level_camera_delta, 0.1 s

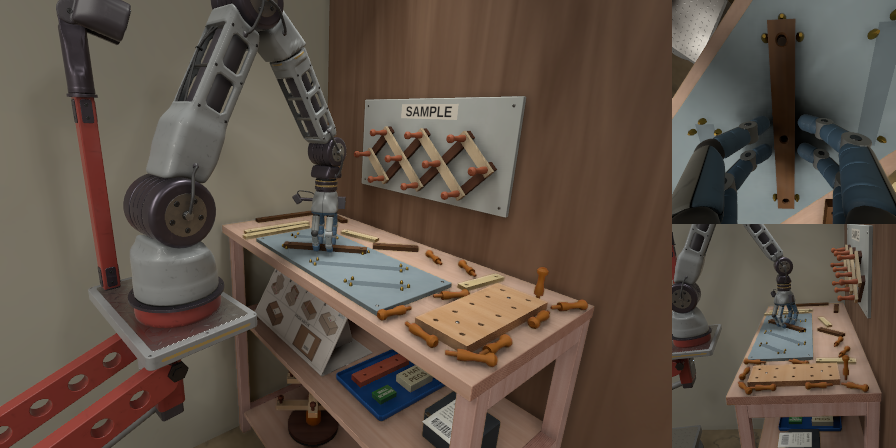R -23 343 994, -1 100 -4, 14 4 99, 31, tips 18 -23 146, 18 24 146, -18 24 146, -18 -23 146. Base. Camera 371, 1 28 96, 100 -2 0

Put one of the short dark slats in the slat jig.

R500496501500500500499t500500500i500500500m500500500r500500500 B500500500
